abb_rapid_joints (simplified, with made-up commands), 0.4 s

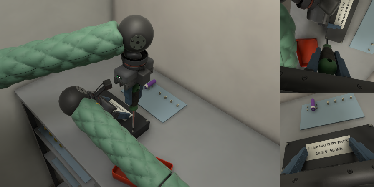R joints 36 19 -56 96 -10 -99 83, 828 -82 56, 61 -44 -65, -59 -81 0, 100. L joints 64 10 -70 91 64 -104 130, 742 -157 198, 0 1 -100, 83 -55 -1, 31. Torso joints 843. Base. Camera 208 -237 698, 74 8 -67, 14 -99 4
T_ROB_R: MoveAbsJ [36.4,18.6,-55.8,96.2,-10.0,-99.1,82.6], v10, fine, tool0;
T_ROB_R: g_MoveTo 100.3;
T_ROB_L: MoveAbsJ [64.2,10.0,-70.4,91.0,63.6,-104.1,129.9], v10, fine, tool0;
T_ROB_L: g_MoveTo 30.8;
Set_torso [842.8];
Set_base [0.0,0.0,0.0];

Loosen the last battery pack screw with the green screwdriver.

T_ROB_R: MoveAbsJ [36.1,18.6,-55.7,95.8,-9.4,-98.6,82.6], v20, fine, tool0;
T_ROB_L: MoveAbsJ [68.8,11.0,-76.1,90.6,68.4,-99.2,83.7], v60, fine, tool0;
T_ROB_L: g_MoveTo 0.2;
